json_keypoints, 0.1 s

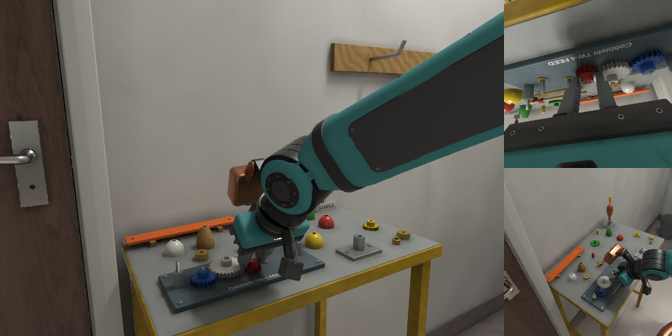R 453 326 35, 55 33 -77, -52 85 0, 25. Camera -78 287 289, 98 7 -17, 6 -100 -2
{"arm": {"points": [387.4, 286.1, 127.2, 464.6, 306.9, 35.0, 441.4, 345.0, 34.9]}}

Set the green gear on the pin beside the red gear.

{"arm": {"points": [387.3, 286.0, 127.8, 466.2, 303.8, 35.5, 439.3, 347.9, 35.4]}}
